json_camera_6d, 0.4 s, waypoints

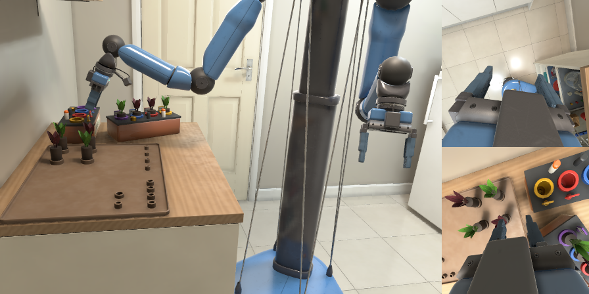R -460 -151 1351, -43 86 26, -11 -34 94, 44. L 402 33 936, -14 99 -4, -97 -12 22, 94. Base. Camera 495, 5 -94 -33
{"right": {"position": [-0.460, -0.151, 1.351], "rotation": [-0.896, -0.375, -0.238, -0.108, -0.335, 0.936], "gripper": 0.044}, "left": {"position": [0.402, 0.033, 0.936], "rotation": [-0.210, -0.068, -0.975, -0.968, -0.125, 0.218], "gripper": 0.094}, "base": [0.000, 0.000, 0.000]}

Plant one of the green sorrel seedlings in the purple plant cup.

{"right": {"position": [-0.415, -0.098, 1.234], "rotation": [-0.808, -0.546, -0.222, -0.033, -0.335, 0.942], "gripper": 0.044}, "left": {"position": [0.402, 0.033, 0.936], "rotation": [-0.210, -0.068, -0.975, -0.968, -0.126, 0.218], "gripper": 0.094}, "base": [0.000, 0.000, 0.000]}
